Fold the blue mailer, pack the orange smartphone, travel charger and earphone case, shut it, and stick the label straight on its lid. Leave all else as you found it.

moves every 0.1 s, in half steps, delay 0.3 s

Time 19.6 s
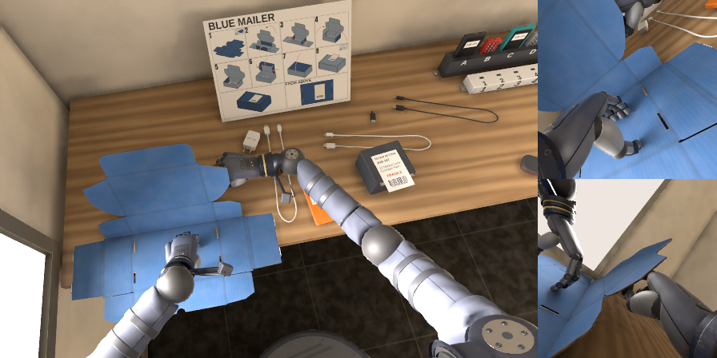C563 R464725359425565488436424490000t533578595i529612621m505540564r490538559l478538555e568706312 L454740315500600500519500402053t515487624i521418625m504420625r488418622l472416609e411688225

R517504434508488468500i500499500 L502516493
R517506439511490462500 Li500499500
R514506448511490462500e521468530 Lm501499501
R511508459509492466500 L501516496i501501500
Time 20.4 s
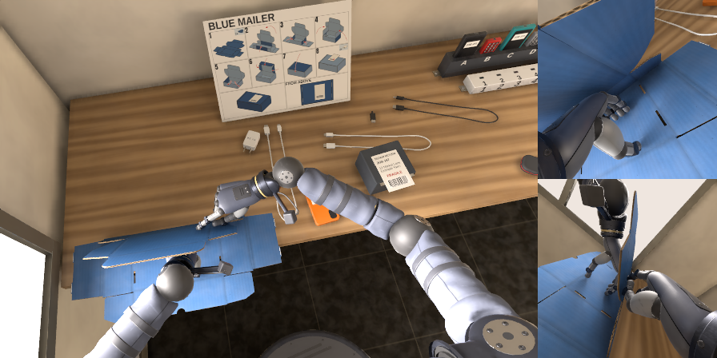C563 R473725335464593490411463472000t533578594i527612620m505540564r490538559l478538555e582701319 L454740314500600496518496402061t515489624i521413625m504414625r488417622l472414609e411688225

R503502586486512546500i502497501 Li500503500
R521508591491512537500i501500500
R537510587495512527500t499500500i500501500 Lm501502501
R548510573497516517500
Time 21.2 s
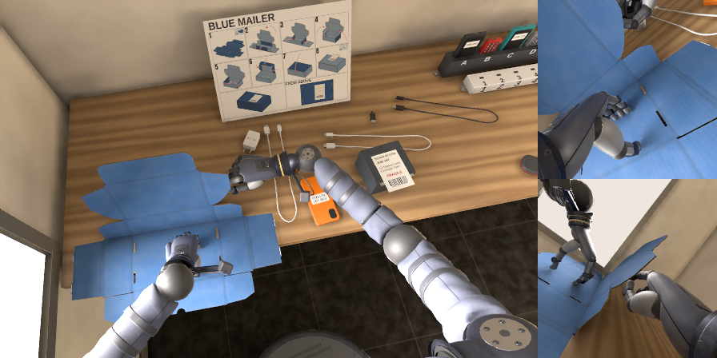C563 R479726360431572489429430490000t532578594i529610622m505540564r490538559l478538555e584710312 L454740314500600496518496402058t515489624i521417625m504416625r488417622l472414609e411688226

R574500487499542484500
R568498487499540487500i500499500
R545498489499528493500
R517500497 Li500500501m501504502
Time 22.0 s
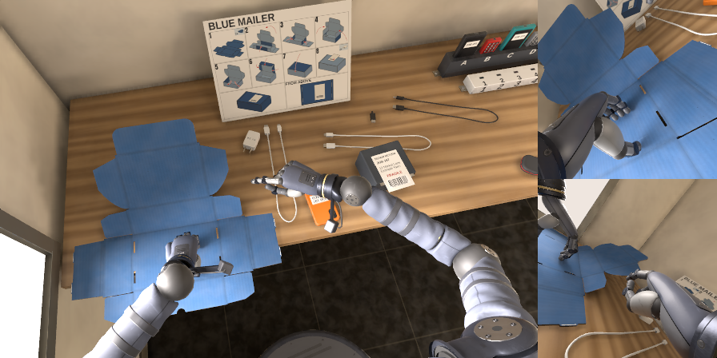C563 R505726358445582520423442528000t532578594i529609621m505540564r490538559l478538555e618710303 L454740314500600496518496402058t515489624i521417626m504416626r488417622l472414609e411688226

Li500499499m501504500
Lm501505500e513526493
Le526548486
Li500499500e531556484
Le536558485
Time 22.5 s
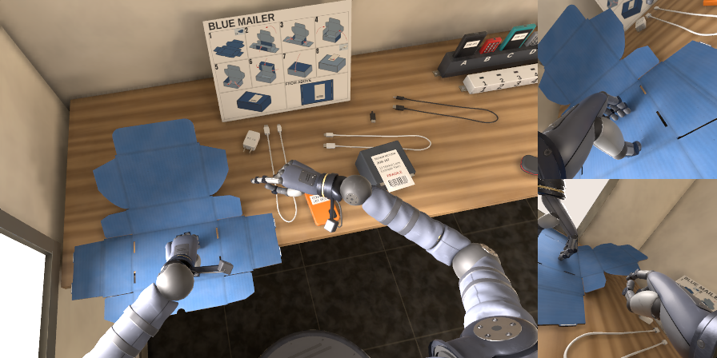C563 R505726358446582519423442528000t532578594i529609621m505540564r490538559l478538555e618710303 L454740314500600496518496402057t515489624i521418625m504416626r488417622l472414609e412690225

Le540558487
Le544558488
Le548558489
Lm500505500e555558491
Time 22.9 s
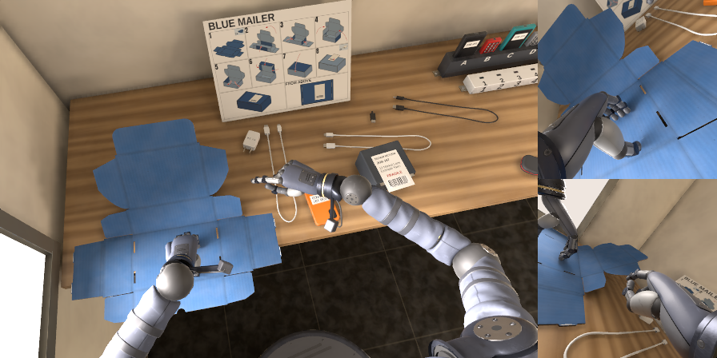C563 R505726358446582519423442528000t532578594i529609621m505540564r490538559l478538555e618710303 L454740314500600496518496402058t515489624i521417625m504416625r488417622l472414609e419702222

Le558554494
Li500501500e541536496
Lm500504501
hold
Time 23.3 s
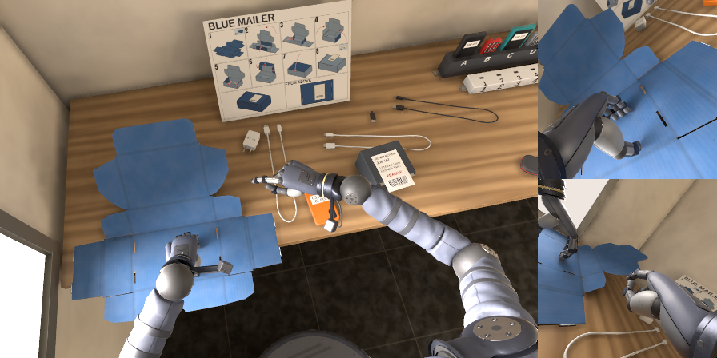C563 R505726358446582519423442528000t532578594i529609621m505540564r490538559l478538555e618710303 L454740314500600496518496402058t515489624i521417625m504417625r488417622l472414609e430713220

hold
R488502462493490476500 L500496492496504499500t500508500i501492501m500493501r500491500l500493499
R477502422488482453500 L500478489499510496500t500517500i501481500m500482501r500483500l500487496
R468500412488480447500 L495472483511522495500t500521499i500481499m500474500r500479500l500485494
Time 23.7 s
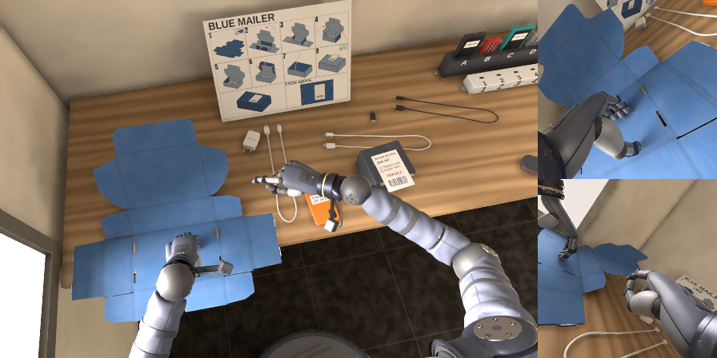C563 R505726358446582519423442528000t532578594i529609621m505540564r490538559l478538555e618710303 L454740314500600496518496402057t515489624i521416625m504418625r488417622l472414609e432715220

R460504416489482452500 L493478473521536493500i500490499m500483499l500489495
R445508426489486457500 L493486467527542493500i500496499
R428514434491490462500 L493488467528544492500
R412518441495494466500 L492490469530546491500
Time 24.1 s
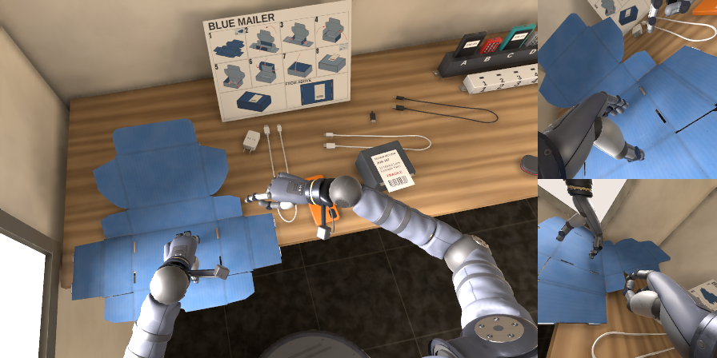C563 R501727343472596507406471520000t532578594i529609621m505540564r490538559l478538555e608707311 L454736311503600501506501400096t515509624i521397625m504396626r487397622l472400604e427711212

R403518446496496470500 L492488469530546491500
R406520452496498473500 L492488469530544491500
R419524459498498477500 L491490470530542491500e482454459
R448534472497498486500 L486492466530538488500e515498455
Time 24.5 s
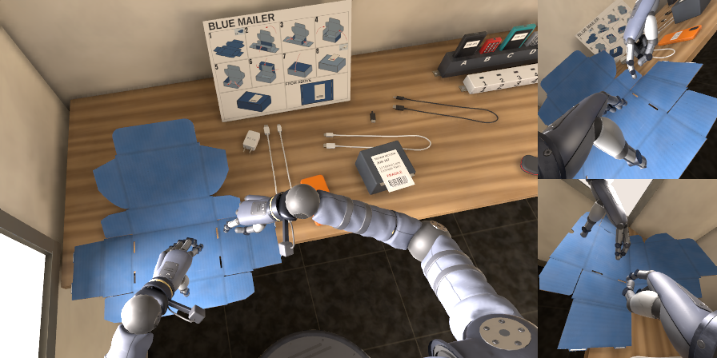C563 R485731328499600501401499515000t532578594i529609621m505540564r490538559l478538555e581705316 L453733305512597520473523407096t515512623i521395624m504393626r488393622l472397603e419699195

R479542487 L484492454533532485500e543534447
R499538496500500500500 L483492439536522479500e566550433
R507528499 L477492427537512475500
R511524497i499499501 L473500423536506474500
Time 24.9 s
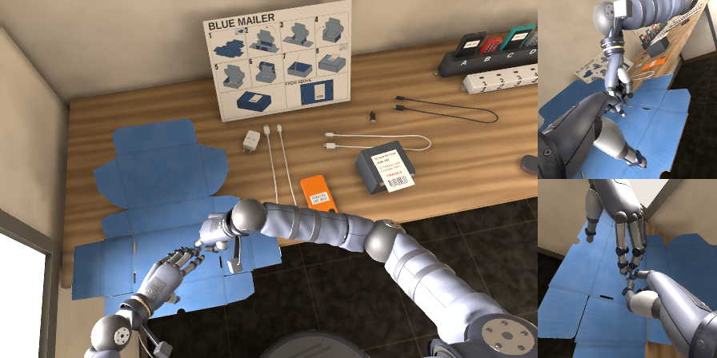C563 R471737321514599498402514513000t532578594i529609621m505540564r490538559l478538555e565703314 L451730298528589536450545426096t515512623i521395624m504393626r488393622l472397603e421696184

R513530499 L473510429532502472500
R510530502i501498501 L477528450524500476500
L483546474519502482500
Ri501496502 L486556488516502485500
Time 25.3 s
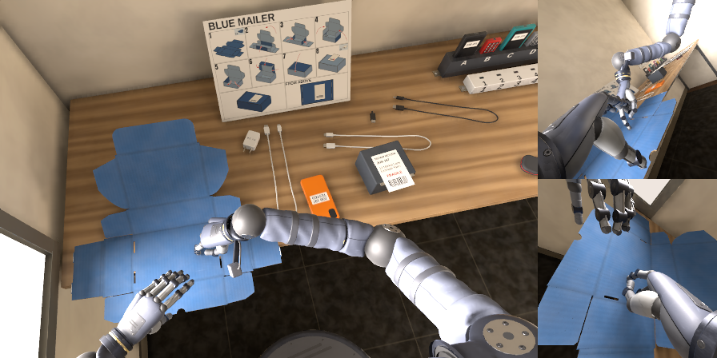C563 R472741320511599498402511513000t532578594i528612620m505540564r490538559l478538555e568705313 L447728283545570555455572446096t515512623i521395624m504393626r488393622l472397603e439707171

R503524500 L489558491513502487500e522530526
L493538496507502493500
Ri500494503 L497514500
Ri500493503
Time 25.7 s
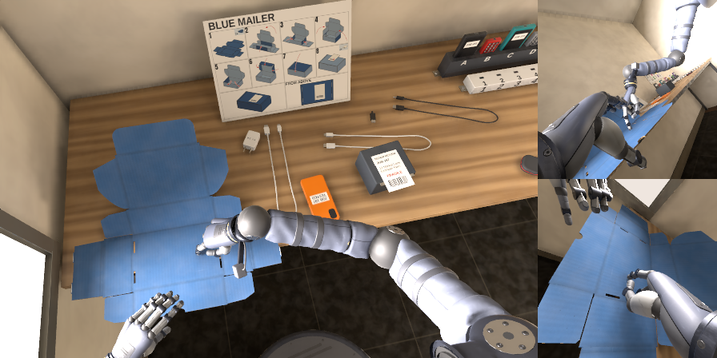C563 R472741320509600498401509513000t532578594i529614620m505540564r490538559l478538555e569706312 L444737277553554565466584458096t515512623i521395624m504393626r488393622l472397603e447715175

Ri500493503
hold
Ri500493503
Ri500492503 L497504503
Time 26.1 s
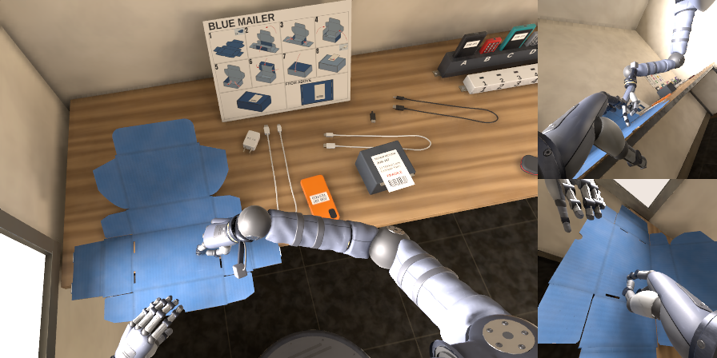C563 R472741320508600498401508514000t532578594i529613620m505540564r490538559l478538555e569706312 L443740276555552566467586460096t515512623i521395624m504393626r488393622l472397603e447716175

L496504504
hold
hold
Ri501492503
Ri501491503
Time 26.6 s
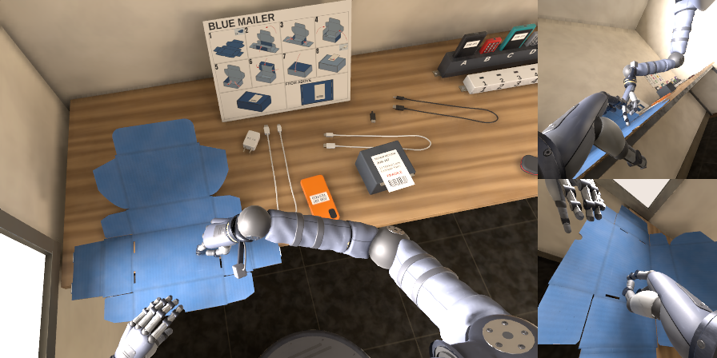C563 R472741320508600498401508514000t532578594i529612621m505540564r490538559l478538555e569706312 L443740277555552566467586460096t515512623i521395624m504393626r488393622l472397603e447716176

L496502513
L491502534
Ri500490503 L486502549
Ri500489503 L485500551
L489494541
Ri500488503 L494482525
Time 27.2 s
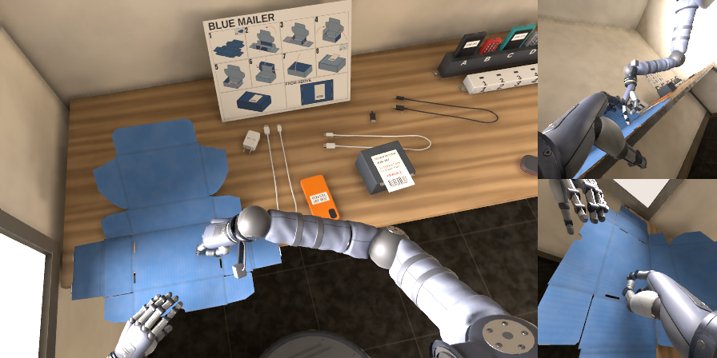C563 R472741320508600499401508514000t532578594i529612621m505540564r490538559l478538555e569706312 L442740281555552566467586460096t515512623i521395624m504393626r488393622l472397603e445718181

Ri500488504 L497474511497498503500e486488491
L501468507493496507500
Ri500488504 L503464511486494511500
Ri500487504 L505460520476490518500
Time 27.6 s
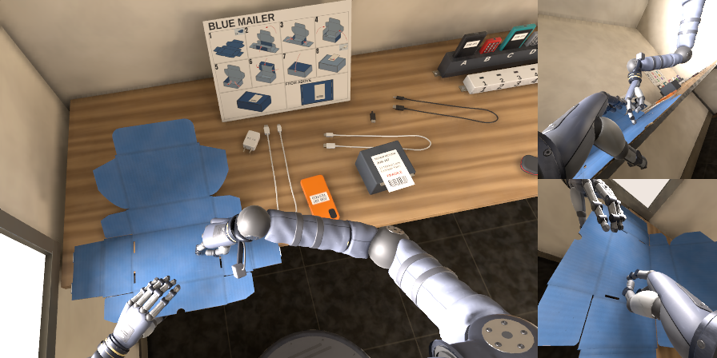C563 R472741320508600498401508514000t532578594i529612620m505540564r490538559l478538555e569706312 L441738288555552565467585460096t516513623i521395624m504393626r488393622l472397603e443717184

L507462527467488523500t498496501
L507470533466486525500t497495502
Ri500486504 L504478538464484523500t497494502e414410503
L502482542464482523500t497493502
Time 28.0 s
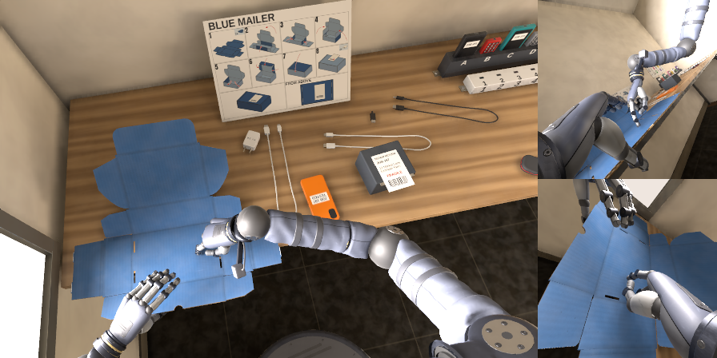C563 R471741320508600499401508514000t532578594i529611621m505540564r490538559l478538555e569706312 L441730291544567560461574446096t517516622i521394624m504393626r488393622l472397603e435709178

Ri500486505 L499488545464482521500t497492502
Ri500486505 L498494544464482518500t498492502
L492498544464480518500t498493502e465476567
L488504548463480516500t499493502e492528575
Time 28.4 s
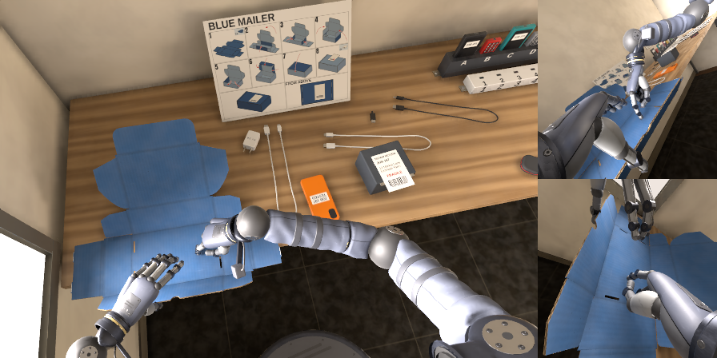C563 R471741320508600499401508514000t532578594i529611621m505540564r490538559l478538555e569706312 L442727298524587542458549424096t515515622i521394624m504393626r488393622l472397603e415687184

L485510553463478514500
L482514556464476512500
L482518553467476509500t500494501
Ri501486504 L484520549473478507500t500494501
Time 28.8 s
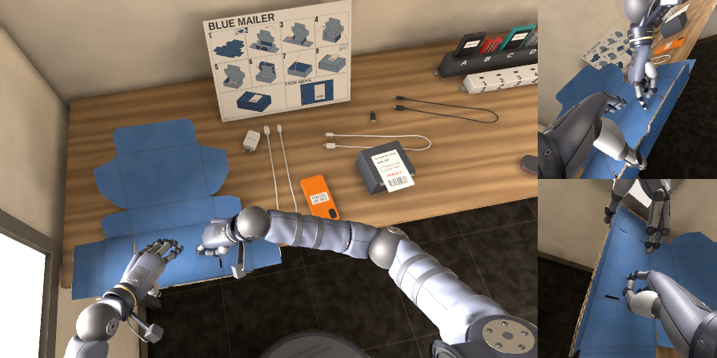C563 R471741320508600499401508514000t532578594i529611621m505540564r490538559l478538555e569706312 L439727306508598519465520408096t514512623i521394624m504393626r488393622l472397603e411688201

Ri500485504 L488518537480484505500
Ri501486504 L494510520490492501500t498495501
hold
Ri500486504
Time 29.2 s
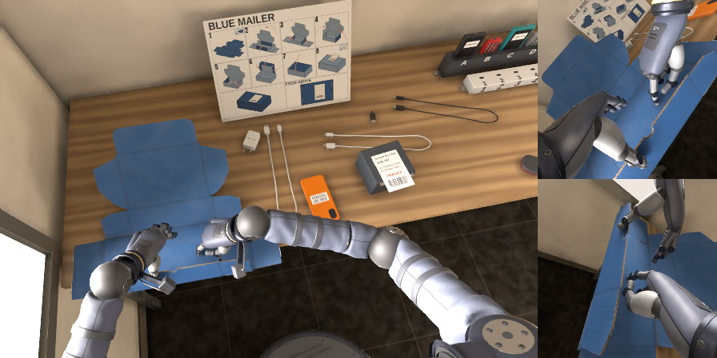C563 R471741320508600499401508514000t532578594i529611621m505540564r490538559l478538555e569706312 L436730315499600498481497402096t516512623i521394624m504393626r488393622l472397603e414694218

hold
Lt497497500
Ri500485503
hold
